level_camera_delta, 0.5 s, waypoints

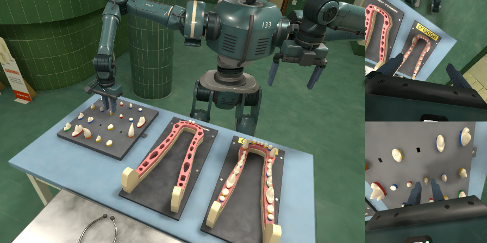R -270 640 825, 0 100 0, -93 0 38, 26. L 352 357 632, 0 100 0, 100 0 -8, 110. Base. Camera 677, 4 64 76, 100 -6 0

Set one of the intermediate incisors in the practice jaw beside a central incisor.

R501522500500500500474 L500500500 B500500500
